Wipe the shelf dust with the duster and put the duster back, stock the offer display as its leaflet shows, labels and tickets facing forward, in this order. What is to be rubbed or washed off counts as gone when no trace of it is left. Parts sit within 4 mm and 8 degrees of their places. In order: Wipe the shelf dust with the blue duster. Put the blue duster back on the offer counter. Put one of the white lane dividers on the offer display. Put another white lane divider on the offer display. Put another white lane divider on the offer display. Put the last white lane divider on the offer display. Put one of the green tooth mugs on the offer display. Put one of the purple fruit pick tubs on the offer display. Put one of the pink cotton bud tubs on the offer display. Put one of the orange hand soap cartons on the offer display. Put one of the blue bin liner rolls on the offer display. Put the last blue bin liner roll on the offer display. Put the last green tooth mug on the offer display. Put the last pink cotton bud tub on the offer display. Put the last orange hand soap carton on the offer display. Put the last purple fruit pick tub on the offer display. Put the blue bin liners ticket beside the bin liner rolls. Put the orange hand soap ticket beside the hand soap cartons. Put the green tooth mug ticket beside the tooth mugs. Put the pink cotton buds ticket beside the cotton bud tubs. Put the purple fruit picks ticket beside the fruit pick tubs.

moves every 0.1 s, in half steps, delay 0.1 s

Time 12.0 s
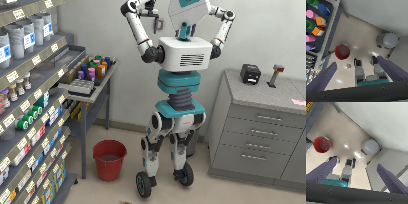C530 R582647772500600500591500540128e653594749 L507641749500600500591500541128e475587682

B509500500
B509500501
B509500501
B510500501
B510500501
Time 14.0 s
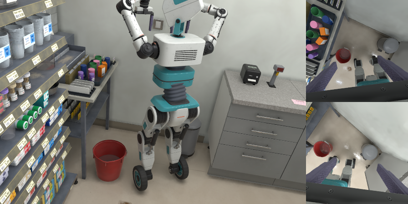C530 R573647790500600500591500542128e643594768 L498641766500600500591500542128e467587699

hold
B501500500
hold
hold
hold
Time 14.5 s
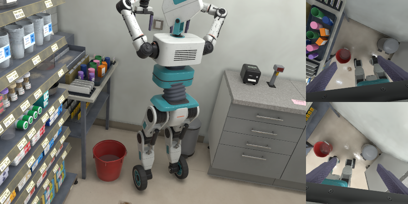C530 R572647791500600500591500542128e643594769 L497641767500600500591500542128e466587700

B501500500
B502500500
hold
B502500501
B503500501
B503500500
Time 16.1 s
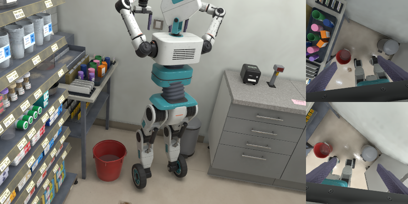C530 R570647796500600500591500542128e640594774 L495641771500600500591500542128e464587704

B505500500
B505500500
B505500501
B505500501
B499500500
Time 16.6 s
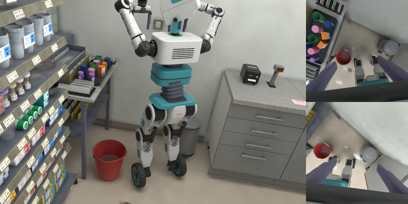C530 R568647798500600500591500542128e639594777 L493641774500600500591500542128e463587707

hold
hold
hold
hold
hold
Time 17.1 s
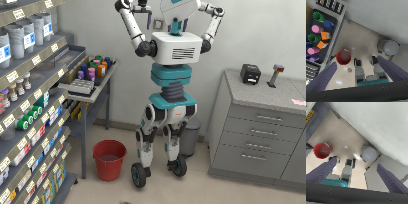C530 R569647798500600500591500542128e639594776 L494641773500600500591500542128e463587706

hold
hold
hold
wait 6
B500500499
B500500492
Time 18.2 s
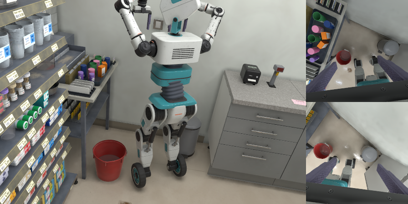C530 R569647798500600500591500542128e639594776 L494641773500600500591500542128e463587706

B500500480
B500500465
R503500501 L503500501 B500500452
B500500442
R502500499 L503500501 B500500435
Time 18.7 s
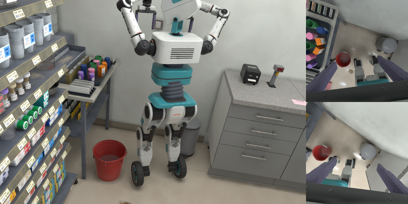C530 R585647796500600500596500528128e652594764 L507641783500600500596500528128e467587721

R502500499 B500500431
B500500430
B500500432
B500500438
B500500446
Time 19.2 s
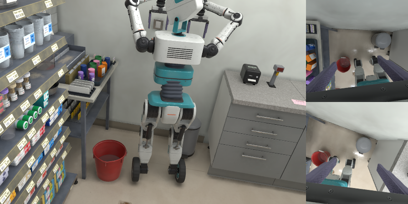C530 R613647786500600500600500502128e669594738 L534641794500600500600500502128e479587745

B500500457
B500500470
L497500500 B500500484
R496500502 B504500496
L497500500 B515500501
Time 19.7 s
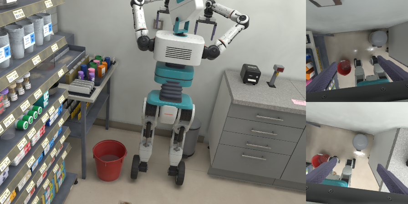C530 R622646781500600501600500492128e673594728 L545640796500600500600500492128e485587753

B527500500
B530500499
B520500500
hold
hold
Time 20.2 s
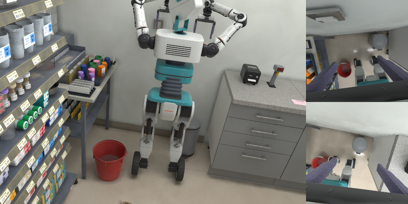C530 R623647793500600500600500492128e674594739 L545641809500600500600500493128e486587764

hold
hold
hold
hold
hold
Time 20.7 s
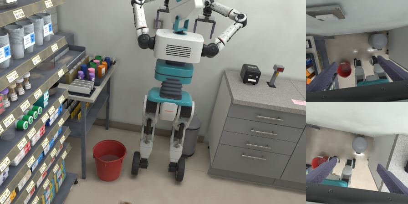C530 R623647792500600500600500492128e674594738 L545641807500600500600500493128e486587764

B500500501
B500500504
B500500509
B500500514
B500500519
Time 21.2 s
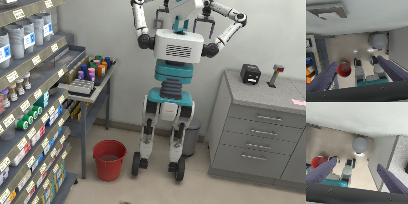C530 R621647793500600500600500494128e673594740 L543641807500600500600500495128e485587762

B500500524
B500500528
B500500533
R499500501 L499500499 B500500537
B500500541
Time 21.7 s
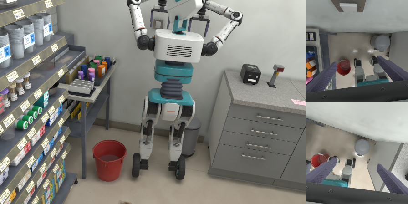C530 R610647799500600500600500505128e668594751 L532641804500600500600500505128e479587754

B500500545
B500500550
R499500498 L498500501 B500500554
B500500557
B500500560
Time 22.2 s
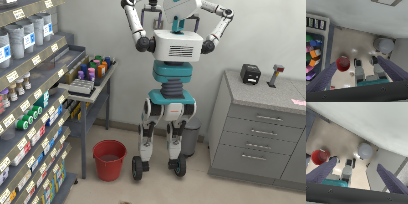C530 R590647806500600500597500524128e657594769 L512641796500600500597500524128e470587738

B500500563
B500500567
L499500498 B500500570
R498500501 B500500572
B500500574
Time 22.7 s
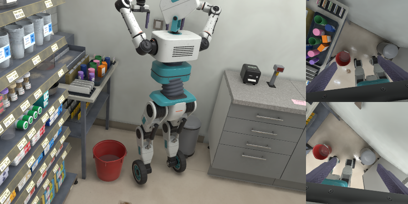C530 R562647809500600500588500548128e636594790 L489641779500600500588500548128e463587713

B500500577
B500500579
B500500580
B500500581
B500500582
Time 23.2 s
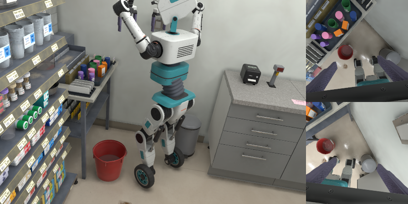C530 R525647802500600500567500575128e598594810 L466641750500600500566500575128e465587675

B500500584
B500500584
B500500584
B500500584
B500500584
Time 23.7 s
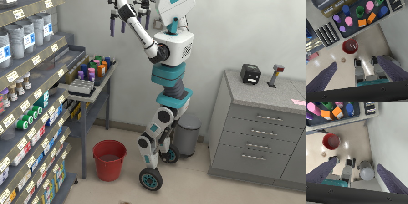C530 R496647786500600500542500591128e568594815 L456641719500600500542500591128e474587650

B500500583
B500500583
B500500582
B500500580
B500500578
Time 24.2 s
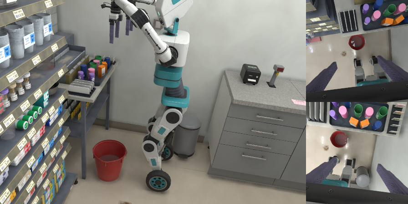C530 R470647757500600500508500600128e524594808 L455641680500600500508500600128e499587620

B500500576
B500500574
B500500572
B500500570
B500500567
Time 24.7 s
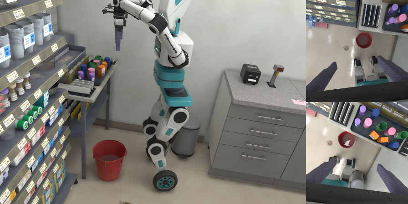C530 R458647728500600500479500598128e494594792 L465641650500600500479500598128e524587605

B500500563
B500500560
R501500502 B500500557
B500500553
B500500549
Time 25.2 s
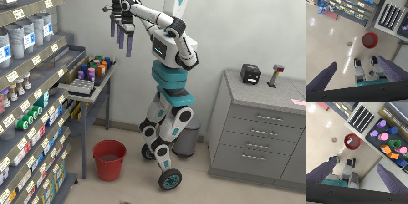C530 R454647703500600500457500590128e475594774 L479641628500600500457500590128e547587598

B500500545
L499500503 B500500541
B500500537
B500500532
B500500528
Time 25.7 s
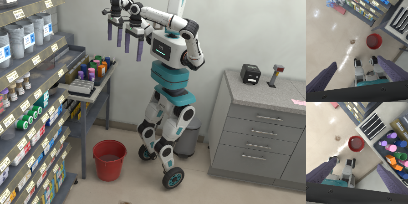C530 R454647686500600500444500583128e464594759 L491641616500600500444500583128e562587597

B500500523
B500500519
R498500502 B500500514
L498500500 B500500509
hold
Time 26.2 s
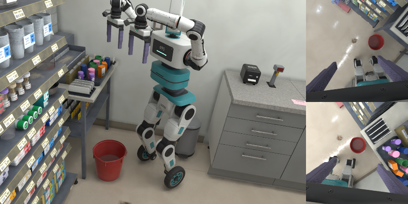C530 R455647679500600500439500579128e461594753 L496641612500600500438500579128e568587597

hold
hold
E492501
E473501
E445502
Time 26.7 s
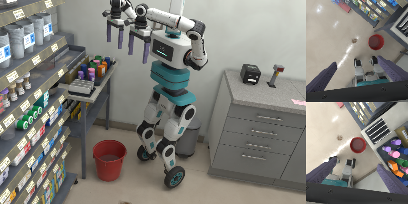C530 R455647679500600500438500579128e461594753 L496641612500600500438500579128e569587597

E415502
E388503
E366504
E350505
E340505
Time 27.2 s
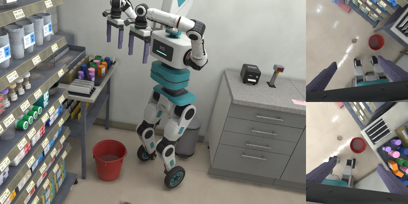C530 R455647679500600500438500579128e460594753 L496641612500600500438500579128e569587597

E339505
E345505
E358504
E378504
E404503
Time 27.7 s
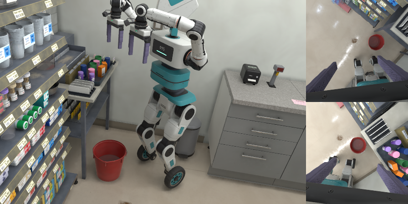C530 R455647679500600500438500579128e460594753 L496641612500600500438500579128e569587597

E435502
hold
hold
hold
hold
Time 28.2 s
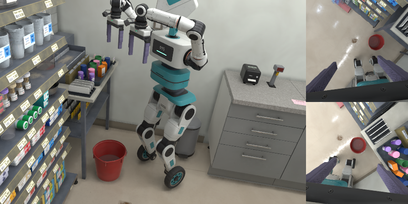C530 R455647679500600500438500579128e460594753 L496641612500600500438500579128e569587597

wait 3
R500504500 L500502500
R500516500e500514500 L500514500e500516500
R500530500e500532500 L500532500e500532500
R500538500e500540500 L500540500e500540500
R500536500e502538499 L500536500e501538502
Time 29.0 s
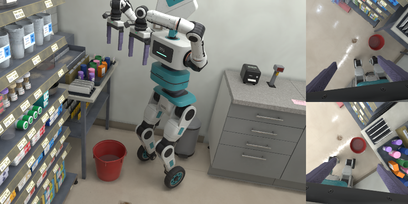C530 R455651679500600500438500579128e460598753 L496644612500600500438500579128e569591597

R500526500e502528499 L500526500e501528502
hold
hold
hold
hold
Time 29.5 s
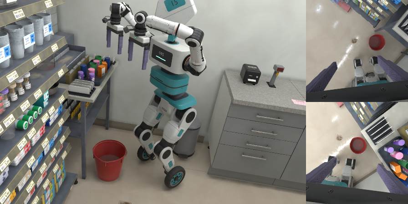C530 R455656679500600500438500579128e461603753 L496650612500600500438500579128e569597597

hold
R498502501
R494502500498506501500
R487502500496512501500
R480502502494518502500e491514511
R472504503492526502500e487522517
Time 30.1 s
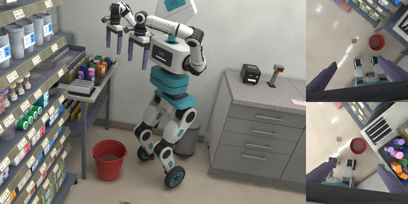C530 R453656679499600498444501583128e460605754 L496650612500600500438500579128e569597597

R464506506490534501500e486526521
R454506509488542502500e485530526
R447508511486548502500e485534530
R441510513484554503500e486536534
R435512519482560502500e487542538
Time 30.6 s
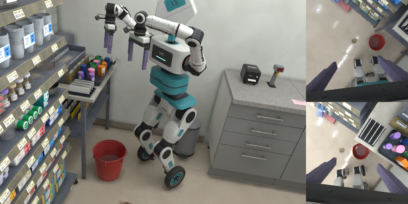C530 R443658681496599489474510596128e456611760 L496650612500600500438500579128e569597597

R427514526479566501500e488548542
R420516533479574499500e492552545
R417518542478580497500e494554546
R414520551475584495500e500556551
R413522562473586496500e507558553
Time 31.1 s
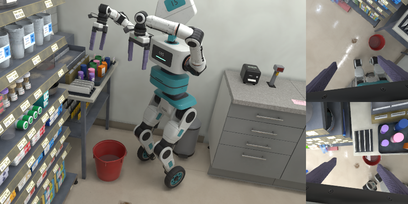C530 R419663691483595475547530583128e454628775 L496650612500600500438500579128e569597597

R412526573473590496500e514560554
R414528585471592495500e517560551
R418530596471594495500e523558551
R422532610472596497500e529558551
R429532618470596497500
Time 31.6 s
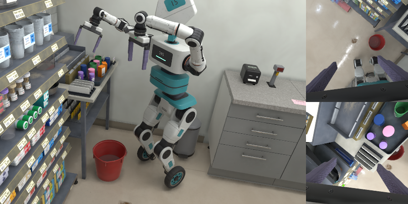C530 R395671714464589473592539506128e459645789 L496650612500600500438500579128e569597597

R440534625470594499500
R451532632471590501500
R461530637472588503500
R472530640474586504500
R482526638477580507500
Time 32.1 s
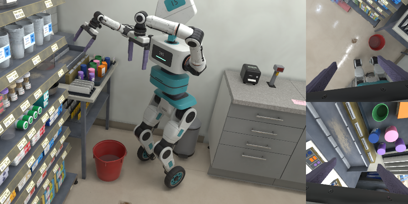C530 R381680751446583489558527424128e471658801 L496650612500600500438500579128e569597597

R491522633478574509500
R499518626480570509500e549518528
R508514620482562510500e545514523
R512510608485556511500e544518519
R516508594489548512500e539516515
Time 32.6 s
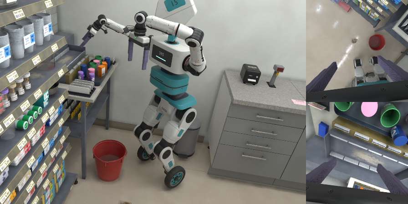C530 R380685784439579509501512401128e482663807 L496650612500600500438500579128e569597597

R516508581490540509500e532508513
R516504566492534509500
R512500551496526508500
R509500535497516505500
R506502517499508503500
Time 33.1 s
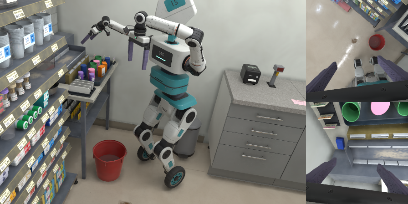C530 R384686805438574526463501407128e491666811 L496650612500600500438500579128e569597597

R502500508
hold
hold
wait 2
R499500498
R499500496
